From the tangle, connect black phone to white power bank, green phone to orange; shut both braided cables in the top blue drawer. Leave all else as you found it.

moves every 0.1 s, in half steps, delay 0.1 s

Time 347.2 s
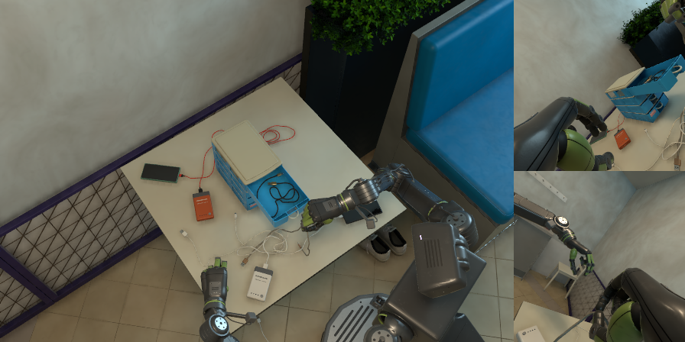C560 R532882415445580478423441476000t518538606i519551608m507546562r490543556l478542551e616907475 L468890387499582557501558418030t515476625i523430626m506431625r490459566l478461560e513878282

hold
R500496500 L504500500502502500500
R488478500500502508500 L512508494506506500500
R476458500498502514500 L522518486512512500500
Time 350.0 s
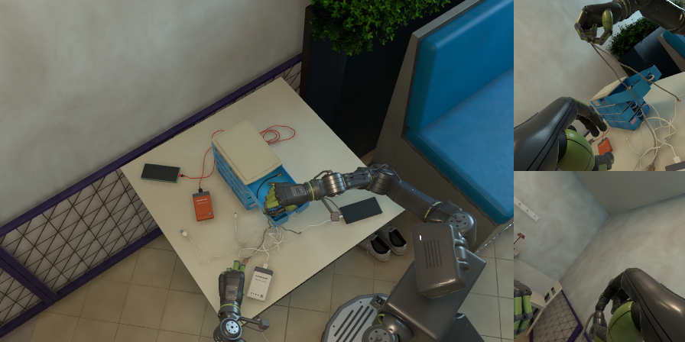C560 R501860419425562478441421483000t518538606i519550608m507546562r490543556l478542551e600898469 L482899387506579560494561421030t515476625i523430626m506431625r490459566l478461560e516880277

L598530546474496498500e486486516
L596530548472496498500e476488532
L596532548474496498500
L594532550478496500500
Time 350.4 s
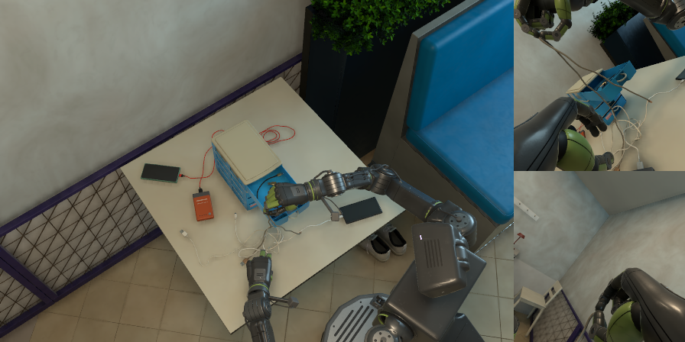C560 R501860419425562478441421483000t518538606i519550608m507546562r490543556l478542551e600898469 L505907398506591541498541409030t515476625i523430626m506431625r490459566l478461560e513877281

L592536552482494504500
L588538556490494510500
L582540560502494516500
L576542560510494522500e476560580
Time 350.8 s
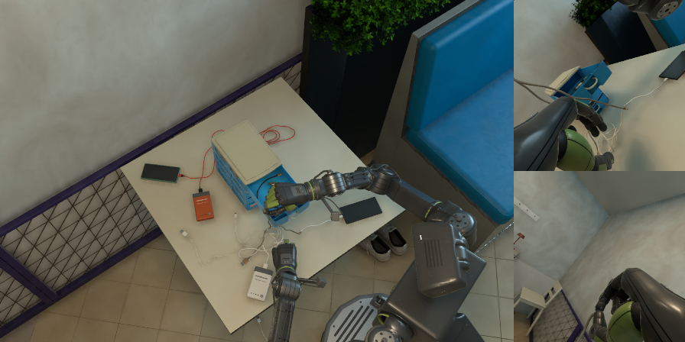C560 R501860419424562478441421483000t518538606i519550608m507546562r490543556l478542551e600897469 L524916408500595531499531405030t515476625i523430626m506431625r490459566l478461560e506877294

L574542564516494526500e486590590
L574544568520494528500e498602602
L574546572524494530500e514608606
L572546570524494532500e530608604
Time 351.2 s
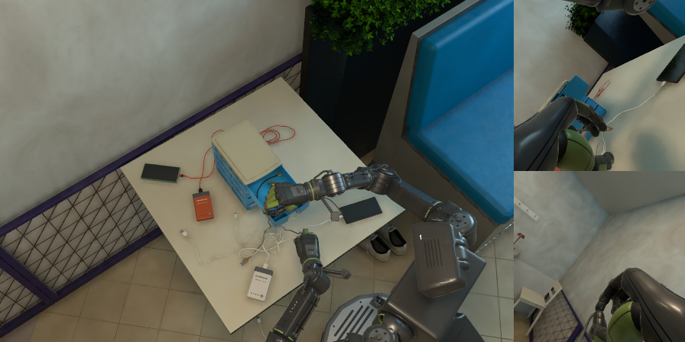C560 R501860419425562478441421483000t518538606i519550608m507546562r490543556l478542551e600897469 L538925423482589542496542409030t515476625i523430626m506431625r490459566l478461560e503894314

L550530546516494522500e530574572
L522512518
L504500502502500504500
hold
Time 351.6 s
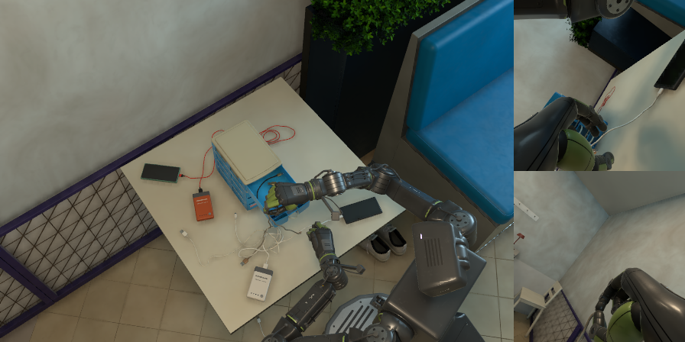C560 R501860420424562478441421483000t518538606i519550608m507546562r490543556l478542551e600897469 L546930431470582549494550413030t515476625i523430626m506431625r490459566l478461560e507909329

hold
L500500500500500500500
hold
L500498508
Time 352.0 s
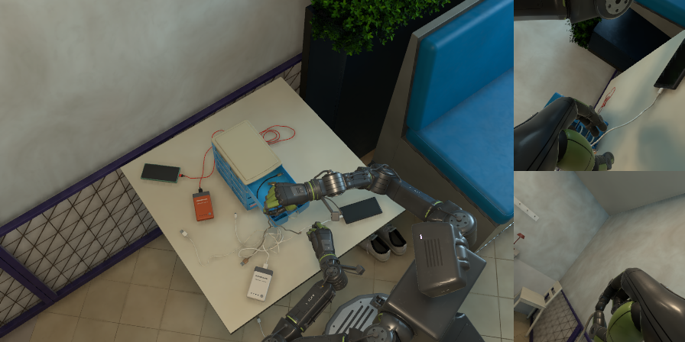C560 R501860419424562478441421483000t518538606i519550608m507546562r490543556l478542551e600897469 L546930431470581550493550414030t515476625i523430626m506431625r490459566l478461560e507909329

L498500530
L494504548
L492510548
L492518538
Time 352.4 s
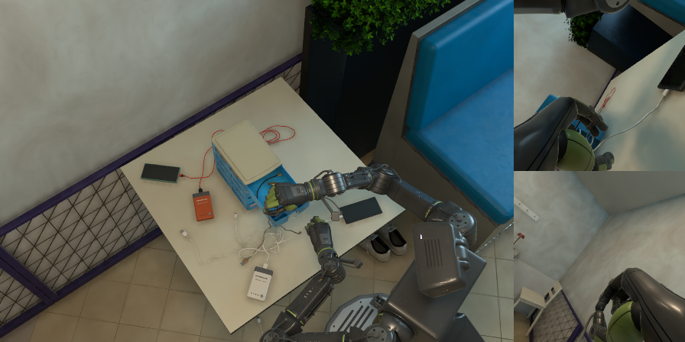C560 R501860419424562478441421483000t518538606i519550608m507546562r490543556l478542551e600897469 L545931438470581549493550414030t515476625i523430626m506431625r490459566l478461560e508910333

L492526526
L492524518
L496512508
hold
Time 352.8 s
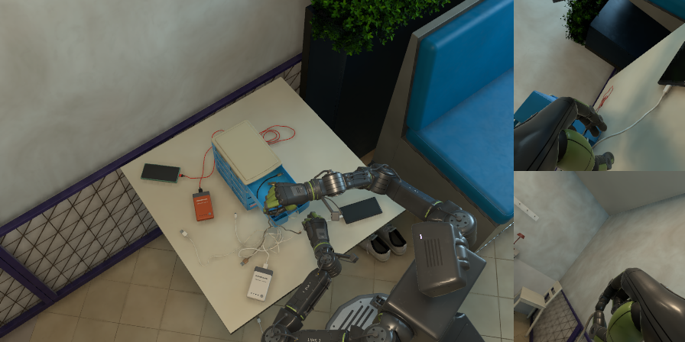C560 R501860419424562478441421483000t518538606i519550608m507546562r490543556l478542551e600897469 L543936444470581549493550414030t515476625i523430626m506431625r490459566l478461560e510912337

hold
Lt500494500i500507500m500505500
hold
Lt500494500i500507499m500505500
Lt500495500i500507499m500505500
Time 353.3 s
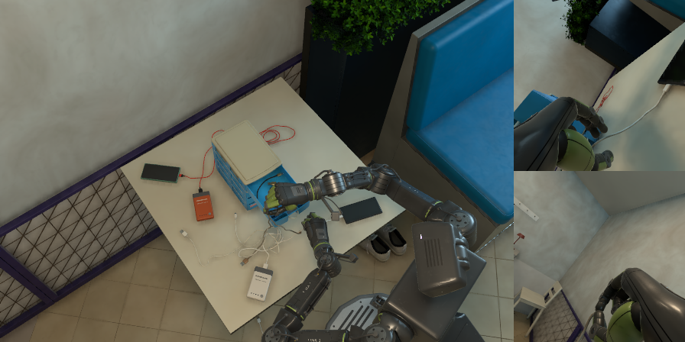C560 R501860419424562478441421483000t518538606i519550608m507546562r490543556l478542551e600897469 L543937444470581550493550414022t515472625i524435626m506434625r490459566l478461560e510912337

Lt500495500i500506500m500505500
Lt500495500m500505500
Lt499495500i500505500m500505500
Lt499495500i500506500m500505500
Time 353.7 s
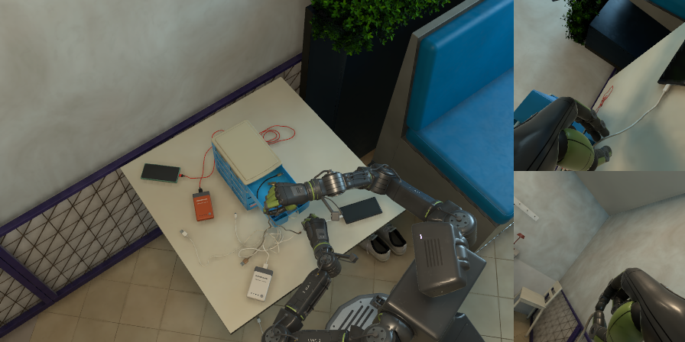C560 R501860419424562478441421483000t518538606i519550608m507546562r490543556l478542551e600897469 L543937444470581550493550414011t516467625i524442626m506439625r490459566l478461560e510912337

Lt500495500i500506500m500505500
Lt500494500i500506500m500505500
Lt500494500i500507499m500505500
Lt500493499m500506499
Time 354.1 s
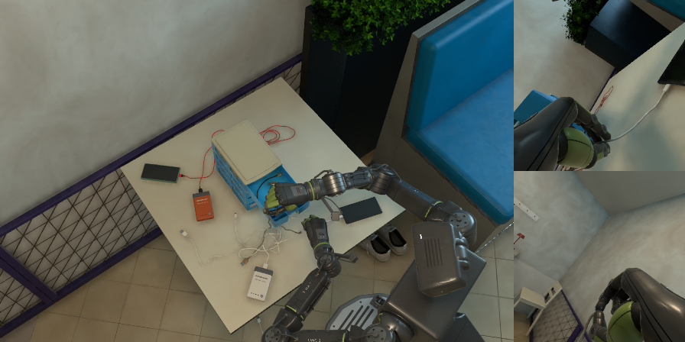C560 R501860419424562478441421483000t518538606i519550608m507546562r490543556l478542551e600897469 L543937444470581550493550414000t515461625i524448626m506446626r490459566l478461560e510912337

Lt500493499m500506500
Lt500494498m500502499
Lt500490496i498505498m499503497r500500498l501500498
Lt501485494i497508497m499506496r500500497
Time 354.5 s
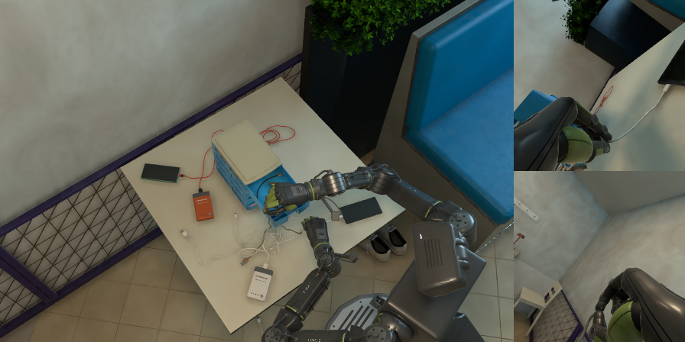C560 R501860419424562478441421483000t518538606i519550608m507546562r490543556l478542551e600897469 L543937444470581550493550414000t515459626i525450625m507450627r490459566l478461560e510912337

Ll501500497
Lr500500497l501500497
Lr500500497
Ll500500498
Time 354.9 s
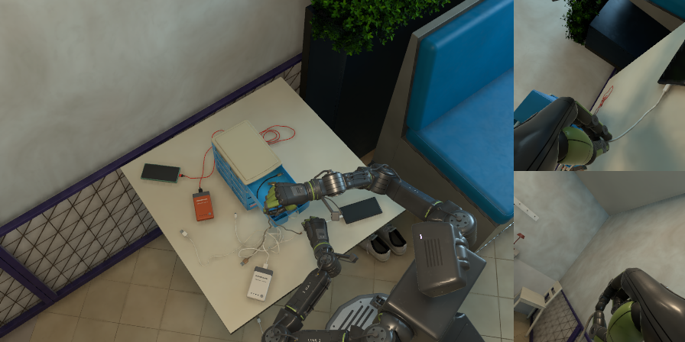C560 R501860419424562478441421483000t518538606i519550608m507546562r490543556l478542551e600897469 L543937444470581550493550414000t515458625i525450626m506451625r490459563l479461557e510912337

Lr500500497l500500498
R506500498 Ll500500498
R516506490 Lr499500497l500499498
R526510484 Ll500499498
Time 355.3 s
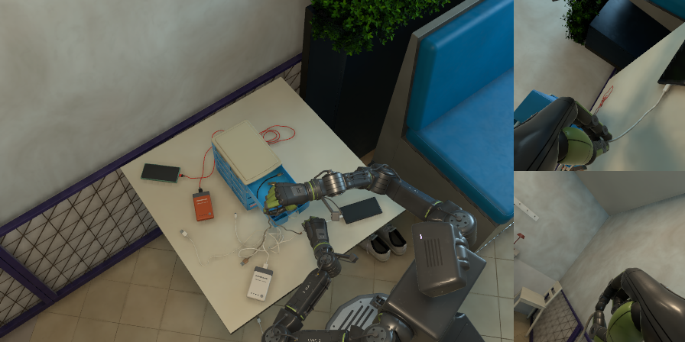C560 R501860419424562478441421483000t518538606i519550608m507546562r490543556l478542551e600898469 L543937444470581550493550414000t515458625i525450626m506451625r491460560l479461554e510912337

R532512480 Lr500499498
R532512480 Ll500499499
R528512482 Lr500499499l500499499
R524508482 Lr499499499
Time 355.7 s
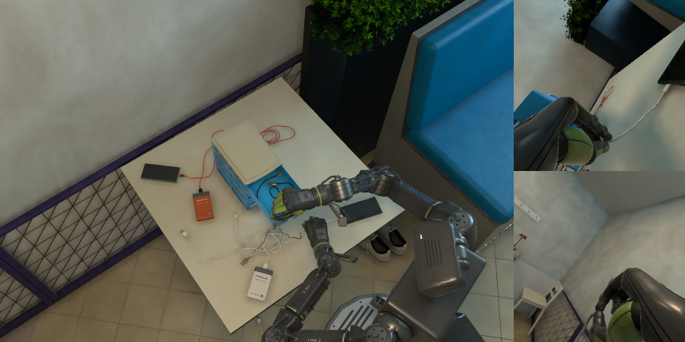C560 R506862416424562478441421483000t518538606i519550608m507546562r490543556l478542551e602902468 L543937444470581550493550414000t515458625i525450626m506451625r490459557l479460552e510912337

R520500484 Lr499499499l500499499
R516492486 Lr500499499
R510484486 Lr500499499
R504478488
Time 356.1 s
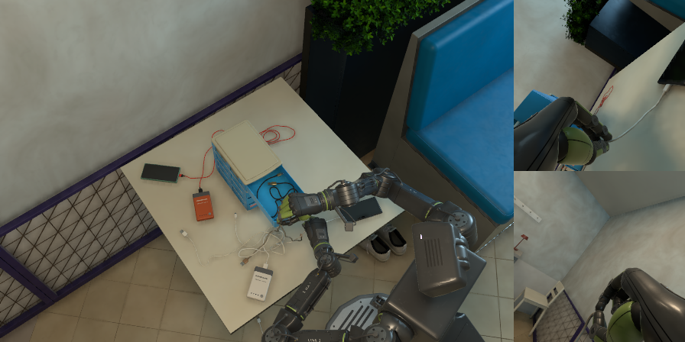C560 R511864412424562478441421483000t518538606i519550608m507546562r490543556l478542551e602903468 L543937444470581550493550414000t515458625i525450626m506451625r490458556l478458551e510912337

R502474488
R502476490 Lr500499500
R502484494
hold
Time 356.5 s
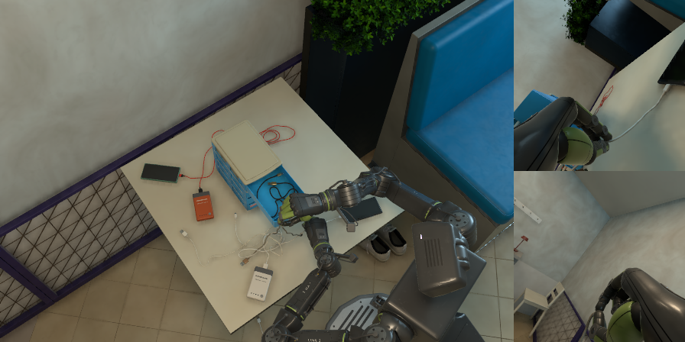C560 R511860410424562478441421483000t518538606i519550608m507546562r490543556l478542551e600900467 L543937444470581550493550414000t515458625i525450626m506451625r490457556l478458551e510912337

hold
hold
hold
hold
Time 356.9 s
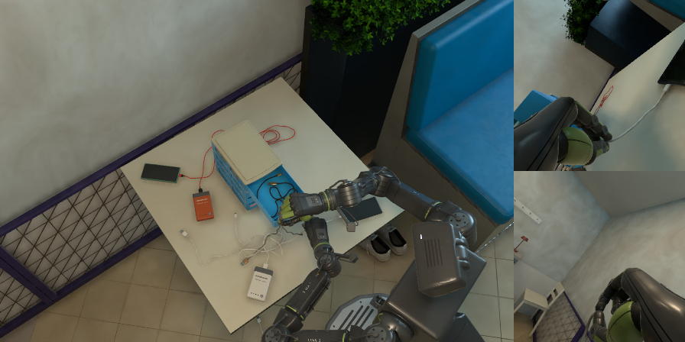C560 R511859410424562478441421483000t518538606i519550608m507546562r490543556l478542551e599900467 L543937444470581550493550414000t515458625i525450626m506451625r490457556l478458551e510912337

R504512496 L504490504
R504526492 L508482508
R504534490 L510476510e498486522
R506534490 L512474510e496484522
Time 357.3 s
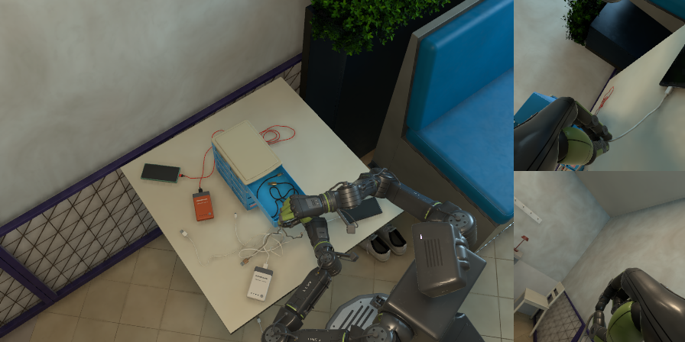C560 R512862409424562478441421483000t518538606i519550608m507546562r490543556l478542551e600902467 L543935445470581549493550414000t515458625i525450626m506451625r490457556l478458551e510912338

R506534490 L512476510
R506532490 L510478510
R506528490 L506486506
R504524488
